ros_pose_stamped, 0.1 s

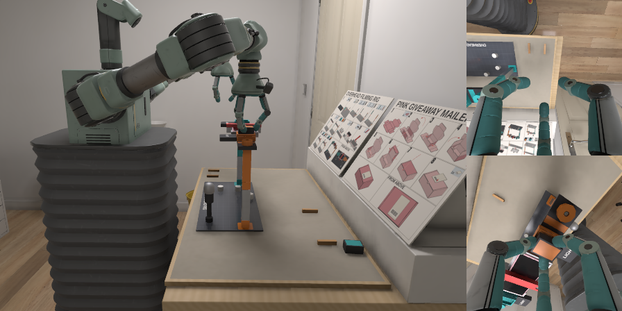R 439 -117 297, 0 1 -100, -100 -3 0, 30, tips 0 -22 145, 20 12 144, -21 11 144. L 354 359 337, 0 0 -100, -53 85 0, 53, tips 0 35 146, 29 -18 146, -29 -17 146. Base. Camera 391 -1045 455, 1 97 -25, 100 -1 1
right_pose: {position: {x: 0.4394, y: -0.1173, z: 0.2972}, orientation: {x: -0.717, y: 0.697, z: 0.002, w: 0.004}}
right_gripper: {position: 0.0299}
right_thumb: {thumb_x: 0.0000, thumb_y: -0.0220, thumb_z: 0.1446}
right_index: {index_x: 0.0203, index_y: 0.0119, index_z: 0.1442}
right_middle: {middle_x: -0.0206, middle_y: 0.0110, middle_z: 0.1444}
left_pose: {position: {x: 0.3542, y: 0.3589, z: 0.3374}, orientation: {x: -0.274, y: 0.962, z: -0.002, w: 0.002}}
left_gripper: {position: 0.0525}
left_thumb: {thumb_x: 0.0000, thumb_y: 0.0345, thumb_z: 0.1462}
left_index: {index_x: 0.0294, index_y: -0.0176, index_z: 0.1465}
left_middle: {middle_x: -0.0294, middle_y: -0.0170, middle_z: 0.1464}
base: {forward: 0.0000, left: 0.0000, turn_left: 0.000}

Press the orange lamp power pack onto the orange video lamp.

right_pose: {position: {x: 0.4381, y: -0.1182, z: 0.2782}, orientation: {x: -0.717, y: 0.697, z: 0.004, w: -0.001}}
right_gripper: {position: 0.0151}
right_thumb: {thumb_x: 0.0000, thumb_y: 0.0095, thumb_z: 0.1256}
right_index: {index_x: -0.0177, index_y: -0.0101, index_z: 0.1142}
right_middle: {middle_x: 0.0184, middle_y: -0.0110, middle_z: 0.1134}
left_pose: {position: {x: 0.3549, y: 0.3586, z: 0.3373}, orientation: {x: -0.274, y: 0.962, z: -0.001, w: 0.002}}
left_gripper: {position: 0.0528}
left_thumb: {thumb_x: 0.0000, thumb_y: 0.0338, thumb_z: 0.1463}
left_middle: {middle_x: -0.0290, middle_y: -0.0170, middle_z: 0.1463}
base: {forward: -0.0001, left: 0.0000, turn_left: 0.000}
